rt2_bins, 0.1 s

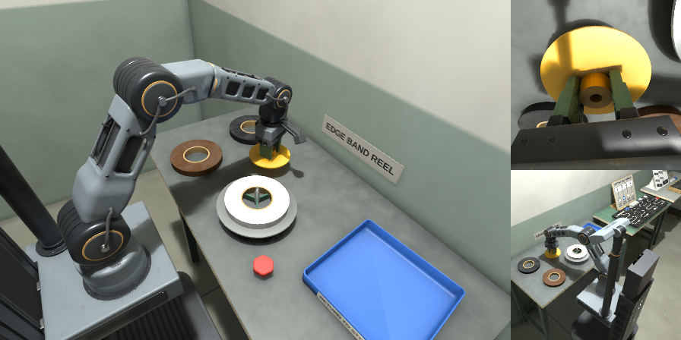R 559 62 885, -1 0 -100, -92 -40 1, 35. Base. Camera 136 -482 1421, 42 62 -67, 84 -55 2

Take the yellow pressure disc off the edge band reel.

0 128 128 119 128 128 128 254 128 128 128
